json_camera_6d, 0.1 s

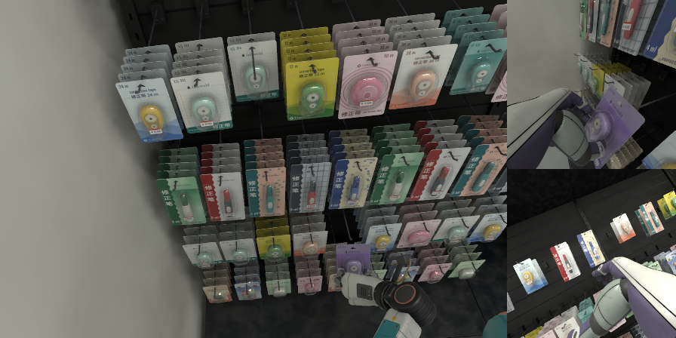R 493 -126 435, -71 -31 64, 53 -83 19, 93, tips 15 -10 122, 21 103 119, 4 105 123, -13 105 119, -28 101 98. L 263 271 1072, 15 -2 99, 99 -3 -15, 41, tips 15 -19 122, 23 -76 123, 6 -74 123, -8 -29 64, -17 -31 56. Camera 1595, -10 -67 -74
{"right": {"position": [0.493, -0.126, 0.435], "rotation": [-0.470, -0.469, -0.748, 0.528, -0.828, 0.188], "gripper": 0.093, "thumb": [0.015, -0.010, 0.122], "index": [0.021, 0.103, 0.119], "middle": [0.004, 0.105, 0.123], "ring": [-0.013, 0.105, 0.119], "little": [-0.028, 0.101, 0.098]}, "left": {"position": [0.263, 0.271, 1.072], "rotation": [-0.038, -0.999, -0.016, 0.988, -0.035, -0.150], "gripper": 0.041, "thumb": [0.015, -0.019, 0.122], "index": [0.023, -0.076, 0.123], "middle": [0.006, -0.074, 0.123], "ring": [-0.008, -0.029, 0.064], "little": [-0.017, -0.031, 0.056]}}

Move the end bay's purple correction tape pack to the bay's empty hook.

{"right": {"position": [0.493, -0.126, 0.435], "rotation": [-0.470, -0.469, -0.748, 0.528, -0.828, 0.188], "gripper": 0.093, "thumb": [0.015, -0.010, 0.122], "index": [0.021, 0.103, 0.119], "middle": [0.004, 0.105, 0.123], "ring": [-0.013, 0.105, 0.119], "little": [-0.028, 0.101, 0.098]}, "left": {"position": [0.268, 0.277, 1.080], "rotation": [-0.037, -0.999, 0.000, 0.984, -0.036, -0.176], "gripper": 0.026, "thumb": [0.016, -0.035, 0.119], "index": [0.023, -0.069, 0.123], "middle": [0.006, -0.065, 0.121], "ring": [-0.008, -0.029, 0.063], "little": [-0.017, -0.031, 0.058]}}
